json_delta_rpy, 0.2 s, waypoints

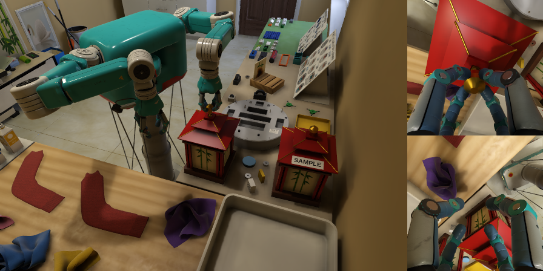R 432 -309 336, 0 0 -100, -32 95 -1, 42, tips 0 -28 123, 28 0 123, 0 27 123, -27 0 123. L 471 -73 306, 0 0 -100, 7 100 0, 22, tips 0 16 123, 17 0 123, 0 -19 123, -18 0 122. Base. Camera 967 -697 872, -49 57 -66, 78 63 -2

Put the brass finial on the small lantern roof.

{"right": {"position": {"x": -0.3, "y": 0.0, "z": 0.4}, "thumb": {"thumb_x": 0.0, "thumb_y": 0.5, "thumb_z": -0.7}, "index": {"index_x": 0.3, "index_y": 0.0, "index_z": 0.1}, "middle": {"middle_x": 0.0, "middle_y": 0.3, "middle_z": 0.1}, "ring": {"ring_x": -0.3, "ring_y": 0.0, "ring_z": 0.1}}, "left": {"position": {"x": -0.3, "y": -0.1, "z": -4.4}, "rotation": {"roll": 0.0, "pitch": 0.0, "yaw": -0.4}, "grip": 0.06, "thumb": {"thumb_x": 0.0, "thumb_y": -18.7, "thumb_z": -10.7}, "index": {"index_x": -26.0, "index_y": 0.0, "index_z": -15.8}, "middle": {"middle_x": 0.0, "middle_y": 26.9, "middle_z": -15.9}, "ring": {"ring_x": 23.6, "ring_y": 0.0, "ring_z": -13.4}}, "base": {"forward": -0.3, "left": 0.0, "turn_left": 0.0}}
